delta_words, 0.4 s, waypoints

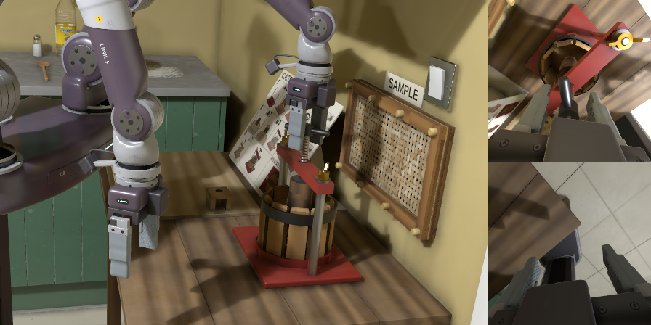R -136 482 922, 0 100 0, -27 0 -96, 94. L 148 369 1226, 0 100 0, -67 0 -74, 56. Base. Camera 624, 2 33 94, 100 -7 0

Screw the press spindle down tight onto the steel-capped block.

R right 0 L left 21 up 1 away 10 ccw 4 B500500500
